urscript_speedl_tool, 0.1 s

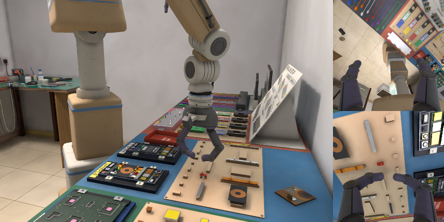R 83 301 637, 0 100 0, -85 -1 53, 18, tips 0 -18 130, 0 17 131. L 29 -142 1275, 0 100 0, 42 0 -91, 126, tips 0 75 146, 0 -74 147. Base. Camera 1145, 0 26 97, 100 0 0

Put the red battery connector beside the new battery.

speedl(in_tool([0.040, -0.041, 0.001, 0.05, -0.03, -0.58]), a=5) # right
rq_move(217) # right
set_thumb([0.000, 0.000, 0.000]) # right
set_index([0.000, 0.000, 0.000]) # right
speedl(in_tool([0.000, 0.000, 0.000, 0.00, 0.00, 0.00]), a=5) # left
rq_move(0) # left
set_thumb([0.000, 0.000, 0.000]) # left
set_index([0.000, 0.000, 0.000]) # left
set_base([0.000, 0.000, 0.00])
